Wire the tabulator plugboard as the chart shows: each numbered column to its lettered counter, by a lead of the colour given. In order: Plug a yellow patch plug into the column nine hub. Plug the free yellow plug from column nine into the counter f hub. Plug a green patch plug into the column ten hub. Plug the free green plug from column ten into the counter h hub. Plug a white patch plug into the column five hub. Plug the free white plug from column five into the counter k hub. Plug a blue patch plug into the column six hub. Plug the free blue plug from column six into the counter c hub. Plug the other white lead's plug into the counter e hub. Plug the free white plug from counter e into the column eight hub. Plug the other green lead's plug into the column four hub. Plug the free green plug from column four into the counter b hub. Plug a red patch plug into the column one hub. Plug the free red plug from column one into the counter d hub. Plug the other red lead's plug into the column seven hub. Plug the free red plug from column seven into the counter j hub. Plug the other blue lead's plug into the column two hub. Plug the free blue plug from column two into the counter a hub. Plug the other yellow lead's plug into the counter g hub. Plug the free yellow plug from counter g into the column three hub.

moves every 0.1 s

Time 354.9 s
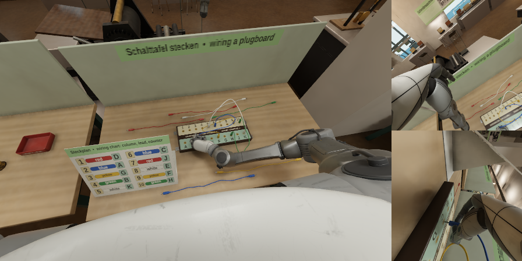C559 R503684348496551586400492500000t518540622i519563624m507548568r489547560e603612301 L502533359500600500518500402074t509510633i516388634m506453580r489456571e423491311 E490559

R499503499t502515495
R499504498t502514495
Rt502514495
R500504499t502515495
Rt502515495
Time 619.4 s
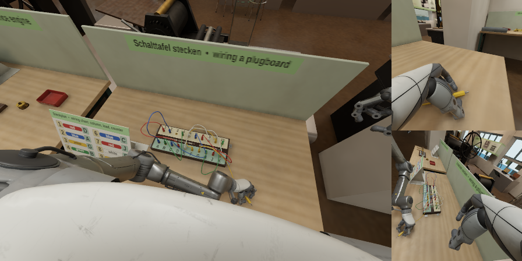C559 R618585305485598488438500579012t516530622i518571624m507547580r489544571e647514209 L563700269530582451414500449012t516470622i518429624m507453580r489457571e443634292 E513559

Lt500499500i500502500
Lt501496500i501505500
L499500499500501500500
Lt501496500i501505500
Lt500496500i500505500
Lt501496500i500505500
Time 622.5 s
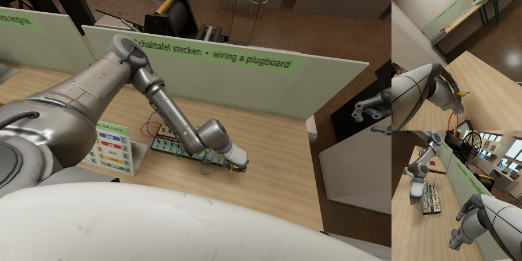C559 R618585305484598488438500579012t516530622i518571624m507547580r489544571e647514209 L534651296501600500407501536000t518462622i521439623m507452568r489454561e444562349 E513559

L454493540513523494500
L454496540511522494500
L453498541511521493500
L453500542510520492500
L453501542510521491500
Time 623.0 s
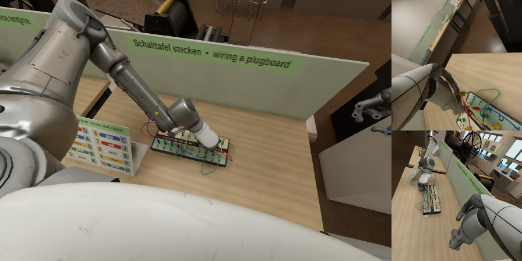C559 R618585305484598488438500579012t516530622i518571624m507547580r489544571e647514209 L512649318519596519428501570000t518461622i521440623m507452568r489454561e422544348 E513559

L452502542509523490500
L452503542509524488500i501512494
L454504541508525486500
L455505539507525485500
L458505536506526485500
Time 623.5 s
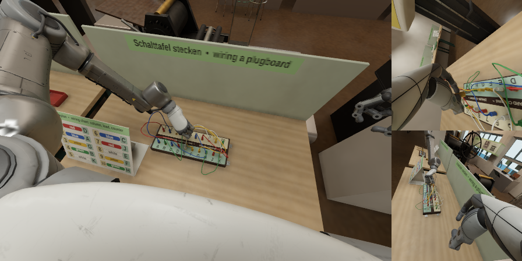C559 R618585305485598488438500579012t516530622i518571624m507547580r489544571e647514208 L489649340550585518465501594000t518461621i521440624m507452568r489454561e401543341 E513559

L463506533505526484500
L470507529503526483500
L475509525501526483500
L479514522500525484500
L481521519499522486500
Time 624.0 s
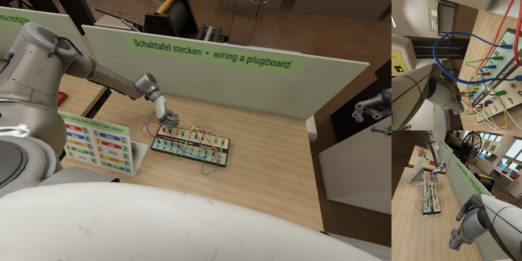C559 R618585305485598488438500579012t516530622i518571624m507547580r489544571e647514208 L475653354576564491512500599000t518461621i521440624m507452568r489454561e402556340 E513559

L485531515499514491500e532544505
L489538510499506496500
L494536504
L497529500
L498516499
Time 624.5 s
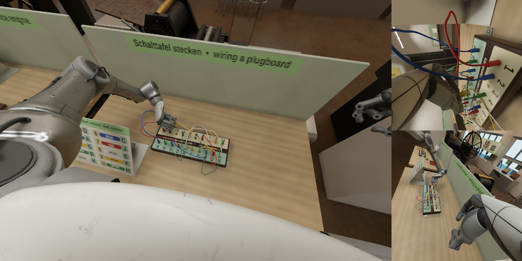C559 R618585305485598488438500579012t516530622i518571624m507547580r489544571e647514208 L471670358580556479525501597000t518461622i521440624m507452568r489454561e415578339 E513559

hold
Lt503490497i501510495r500499499
Lt502494498i499506497
Lt502495498i499505497
L499500499t503495498
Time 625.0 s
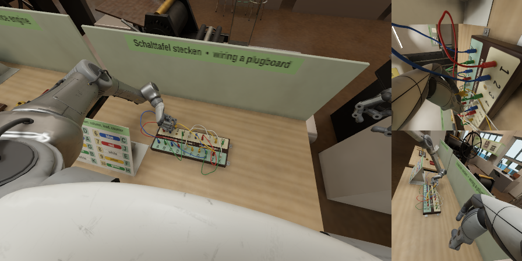C559 R618585305485598488438500579012t516530622i518571624m507547580r489544571e647514208 L470671358580557480524500597000t518461622i519439624m507452568r489453560e414578340 E513559

Lt503495498i501505498
Lt503495498
Lt503495498
Lt503495498
L500501499t503495498
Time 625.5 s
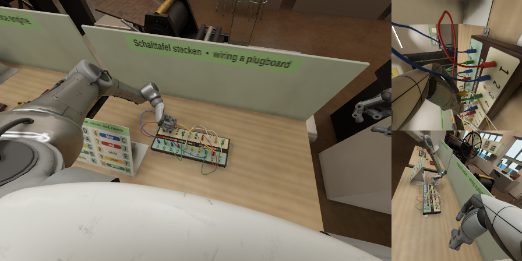C559 R618585305485598488438500579012t516530622i518571624m507547580r489544571e647514208 L470671358580557480524500597000t518461622i519439624m507452568r489453560e414578339 E513559

L500509499500500499500t503495498
L500515498500500498500t503495498
L500517497500500498500t503495498e509527491
L500516498500500498500t503495498
L499514498t503495498
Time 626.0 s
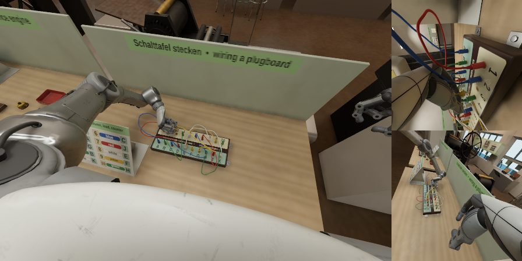C559 R618585305485598488438500579012t516530622i518571624m507547580r489544571e647514208 L471678358581555479525500597000t518461622i519439624m507452568r489453560e418588336 E513559

L499512499t503495498
L500510498t503495498
L500507499t503495498
L500505498t503495498
L499504499t503494498
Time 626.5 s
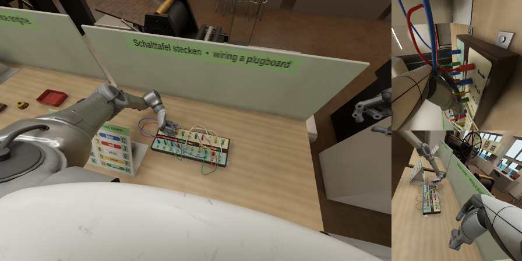C559 R618585305485598488438500579012t516530622i518571624m507547580r489544571e647514208 L471684358581555479525500597000t518462622i519439624m507452568r489453560e422594334 E513559

L498503499t503494498
L497502499t503494498
Lt503493497i501507496
Lt503492497i502509495
Lt501490497i502512494
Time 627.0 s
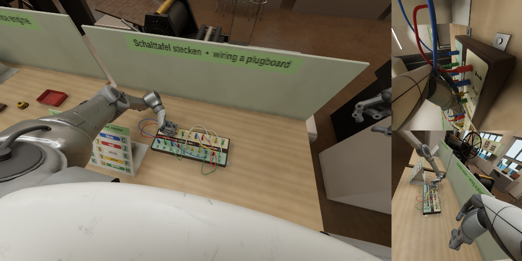C559 R618585305485598488438500579012t516530622i518571624m507547580r489544571e647514209 L470685358581555479525500597000t518461622i519439624m507452568r489453560e423596333 E513559

Lt501488496i503513493
Lt502483494i504517491r500501501
L498501499t502478491i504521487
L497502499t503477490i505522487
L496504499t503477489i505523486
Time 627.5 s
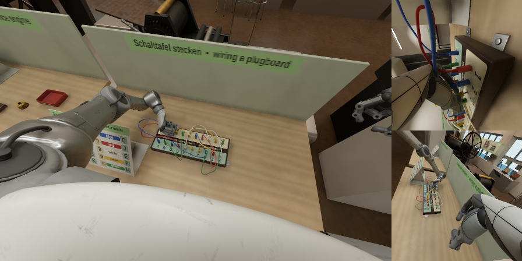C559 R618585305485598488438500579012t516530622i518571624m507547580r489544571e647514209 L470685358581555479525500597000t518461623i519439624m507452568r489454561e424597333 E513559

L497507499t503477489
L498509499t503477489
L499509498t503477489
L499509496t503477489e516522486
L500508497t503477489e512517488
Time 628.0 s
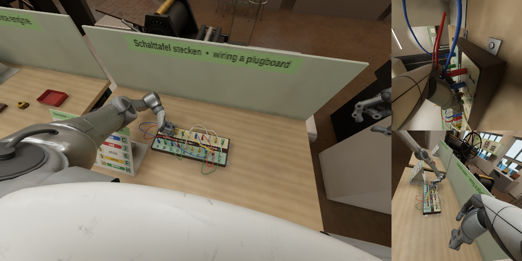C559 R618585305485598488438500579012t516530622i518571624m507547580r489544571e647514210 L469688360581555479525500597000t518461623i519439624m507452566r489454561e429605329 E513559

Lt503477489
L499505496499499499500t502477489i505524485
L499501495t502477489
L500497496500500499500t503477489e490493504
L501497497t503477488e493498500
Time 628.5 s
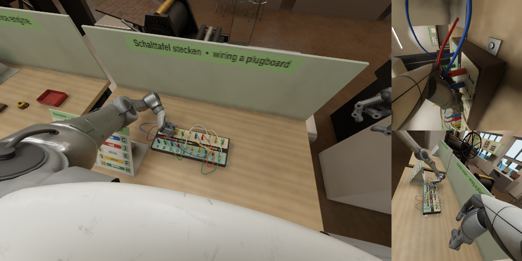C559 R618585305485598488438500579012t516530622i518571624m507547580r489544571e647514209 L469688359581555479525501597000t518461623i519440624m507452566r489454561e428604329 E513559

L500497498t503476488e499502498
Lt503476488
Lt503476488
Lt503476488
Lt503476488
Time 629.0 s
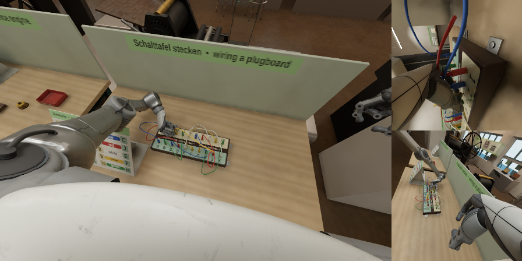C559 R618585305485598488438500579012t516530622i518571624m507547580r489544571e647514209 L469687359581555479525501597000t518460623i519439625m507452567r489454561e427604329 E513559

Lt503476488
Lt502481490i504520488m500500502r500500501
Lt500493496i501507495m500501506r500502505
Lt499505498i499494498m500503509r500501506
Lt499508499i499491499m500501511r500501506
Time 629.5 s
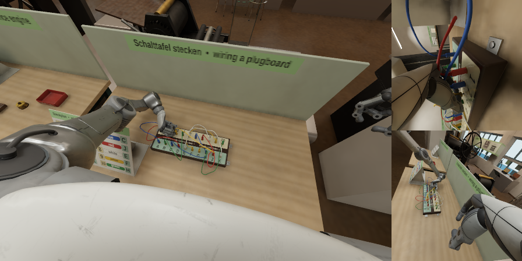C559 R618585305485598488438500579012t516530622i518571624m507547580r489544571e647514209 L469687359581555479525501597000t518461622i519438623m507454572r489455565e427604328 E513559

Lt499509500i499490500m500499509r500501506
Lt499505501i499495501m499498506
Lt500501500m499499505
Li500501500
L501492497m500500501
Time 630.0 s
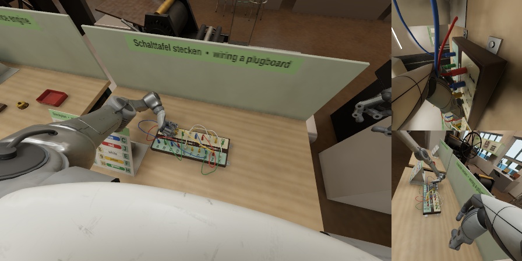C559 R618585305485598488438500579012t516530622i518571624m507547580r489544571e647514208 L469687359581555479525500597012t516469622i518429624m506453583r489456571e427604328 E513559

L504482497m500500498
L503480498i500501500
L501485499
L499492499
hold
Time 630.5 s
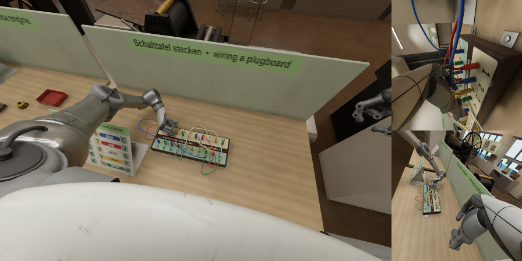C559 R618585305485598488438500579012t516530622i518571624m507547580r489544571e647514208 L471681358581555479524500597011t517469622i518430624m506453581r489456571e419594333 E513559

hold
hold
L499499498t500496500i500504500
Li501505500
Lt501496500i501505500
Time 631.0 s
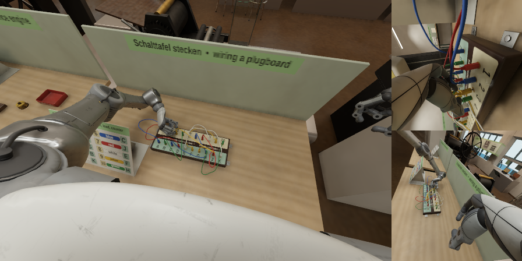C559 R618585305485598488438500579012t516530622i518571624m507547580r489544571e647514208 L471680358581554479524500597006t517465622i519433624m506453580r489456571e419594333 E513559

Lt501496500i501505500
Lt501496500i500505500
Lt501496500i500505500
Lt501496500i500505500
Lt501496501i501505500
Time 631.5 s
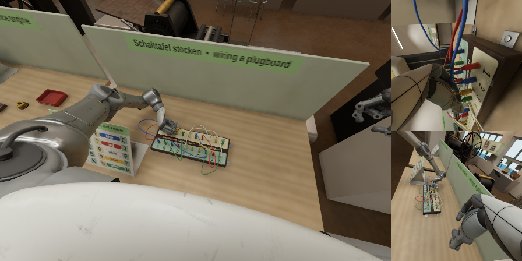C559 R618585305485598488438500579012t516530622i518571624m507547580r489544571e647514208 L471680358581554479524500597000t518459622i519440624m506453580r489456571e419594333 E513559

Lt501496500i501506499
Lt500499500i500502499
Lt501494498i501507497m500500498r500500499
Lm500500497r500500497
Li501507497m500500497
Lm500500497r500500497
Lm500500497r500499498
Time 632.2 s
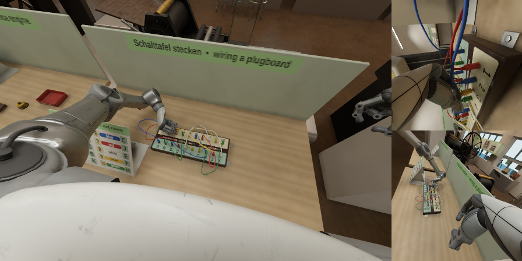C559 R618585305485598488438500579012t516530622i518571624m507547580r489544571e647514208 L471680358581554479524500597000t518458623i520442625m507453576r489456567e419594333 E513559

hold
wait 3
L500501499
L500502499
L499503498
L499504498
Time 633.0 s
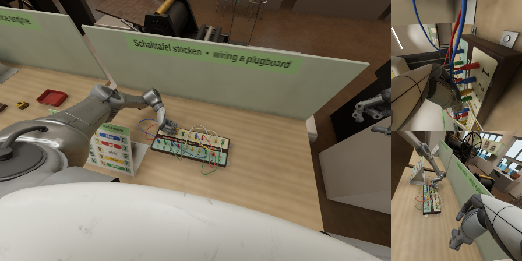C559 R618585305485598488438500579012t516530622i518571624m507547580r489544571e647514209 L471681359581554479524500597000t518458623i519442625m507453575r489455567e420595333 E513559

L499505498
L500506498
L499507499
L499508499
L499510498
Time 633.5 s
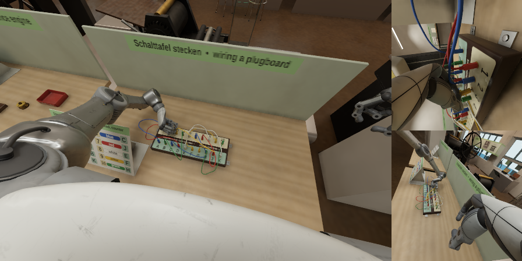C559 R618585305485598488438500579012t516530622i518571624m507547580r489544571e647514210 L471681360582554479524500597000t518458622i519442624m507453575r489455567e421597333 E513559

L499511498
L499500501500500500500
L498500499
hold
hold
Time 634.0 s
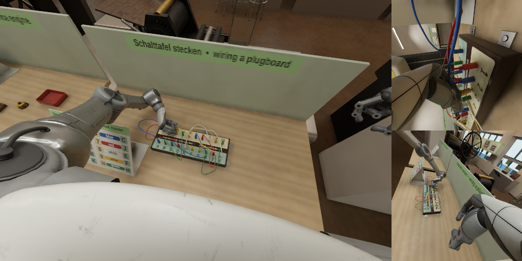C559 R618585305485598487438500579012t516530622i518571624m507547580r489544571e647514209 L471681359582554479524501597000t518457622i519441624m507453575r489455567e421596332 E513559

hold
hold
hold
L500500497501500500500
L499498497
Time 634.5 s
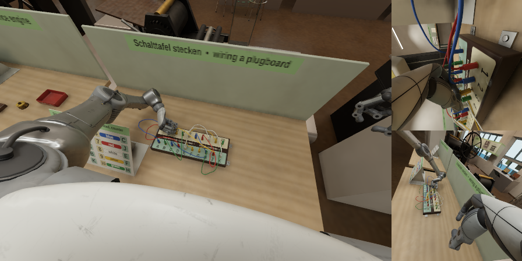C559 R618585305485598488438500579012t516530622i518571624m507547580r489544571e647514209 L471681359582554479524500597000t518458622i519442624m507453575r489455567e420595333 E513559

hold
hold
L500499499
hold
hold
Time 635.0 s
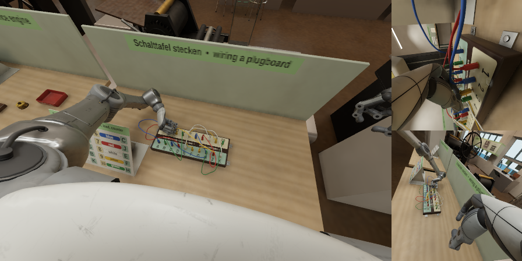C559 R618585305485598488438500579012t516530622i518571624m507547580r489544571e647514208 L471681358582554480524500597000t518458623i519442625m507453575r489455567e419595333 E513559

hold
Lt500499499i500502498m500500501r500500501
Lt499506500i499495499m500500502r500501503
Lt499510500i499489499m500499504r500501504
Lt499510500i499489500m500500502r500501504
Lm500500502r500500502
Li500498500m500500502
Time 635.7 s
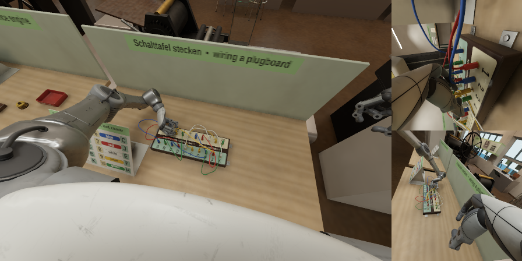C559 R618585305485598488438500579012t516530622i518571624m507547580r489544571e647514208 L471681358582554480524500597011t517468622i518430624m507453578r489457571e419595332 E513559

Lm500500502
L499501498i500501500
L499509498
L499516498
L500513498
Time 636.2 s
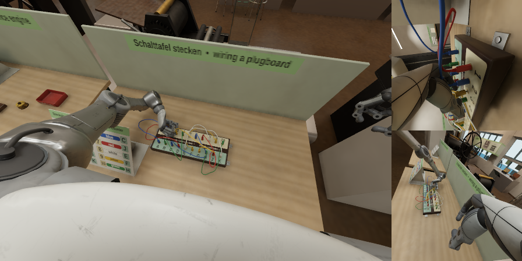C559 R618585305485598488438500579012t516530622i518571624m507547580r489544571e647514208 L471685358582554479524500597011t516469622i518430624m507453580r489456571e423600330 E513559

hold
hold
Lt500498500i500502500
Lt501495500i500505500
Li500505500
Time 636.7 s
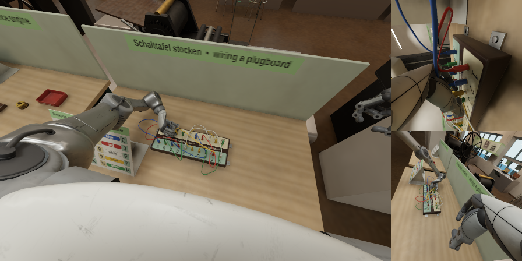C559 R618585305485598488438500579012t516530622i518571624m507547580r489544571e647514208 L471686358582554480524500597007t517466622i518433624m507453580r489456571e425602330 E513559

Lt501495500i501505500
Lt501495500i501506500
Lt501495500i500501499
Lt500499500i500502499
Lt501492497i502510495m500500499r500500498
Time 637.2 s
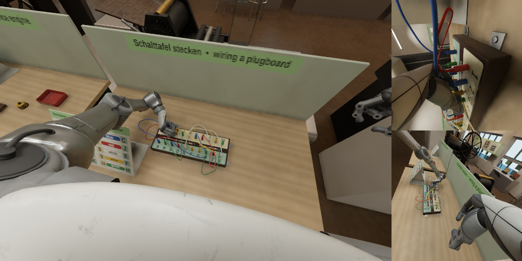C559 R618585305485598488438500579012t516530622i518571624m507547580r489544571e647514208 L471686358582554480524500597001t518462623i519436624m507453580r489456571e425602330 E513559

Lt501484493i503518490m500500496r500500497
Lt502479490i504522487r500500497
Lt502479490m500500497r500500497
Lt502479491m500500497r500500497
Lt502480491m500500497r500500497
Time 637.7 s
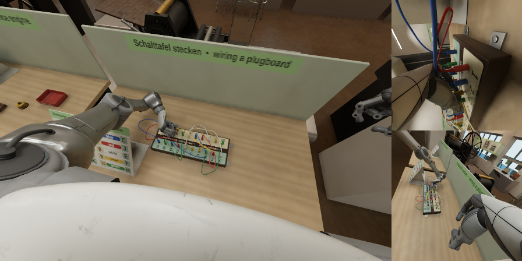C559 R618585305485598488438500579012t516530622i518571624m507547580r489544571e647514208 L471686358582554480524500597000t518460621i519438623m507453574r489456566e425602330 E513559

Lt502480491m500500497r500500497
Lt502480491m500500497r500499497
Lt502480491m500500497r500499497
L499496498t502480491m500500497
L499493498t502480491m500499497r500499498
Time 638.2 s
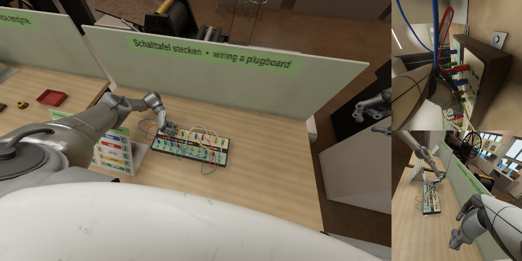C559 R618585305485598488438500579012t516530622i518571624m507547580r489544571e647514208 L471686358582554480524500597000t518460621i519438623m507453569r489455562e424601330 E513559

L499491499t502480491
L499491499t502480491m500499499r500499499
L499490498t502480491r500499499
L499489498t502480491
L498485499t502480491
